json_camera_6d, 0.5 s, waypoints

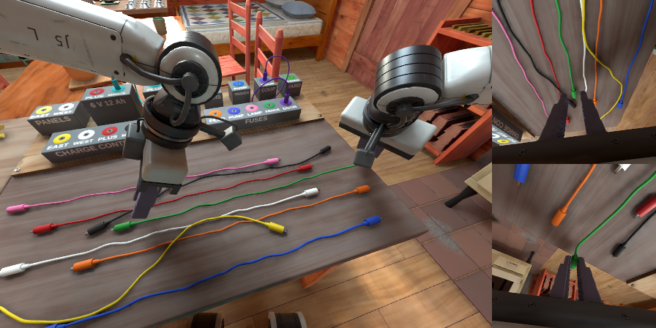R 290 -25 459, 38 29 88, -70 -54 47, 13. L -189 72 346, -51 68 53, 29 72 -63, 25. Base. Head 0 49. Camera 377, 0 -66 -75
{"right": {"position": [0.290, -0.025, 0.459], "rotation": [-0.610, 0.792, 0.003, -0.697, -0.538, 0.474], "gripper": 0.013}, "left": {"position": [-0.189, 0.072, 0.346], "rotation": [0.811, 0.162, 0.562, 0.295, 0.717, -0.631], "gripper": 0.025}, "base": [0.000, 0.000, 0.000], "head": [0.002, 0.850]}

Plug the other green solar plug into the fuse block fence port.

{"right": {"position": [0.307, -0.030, 0.456], "rotation": [-0.609, 0.793, 0.007, -0.695, -0.538, 0.477], "gripper": 0.000}, "left": {"position": [-0.189, 0.072, 0.346], "rotation": [0.811, 0.162, 0.562, 0.295, 0.717, -0.631], "gripper": 0.025}, "base": [0.000, 0.000, 0.000], "head": [0.001, 0.850]}
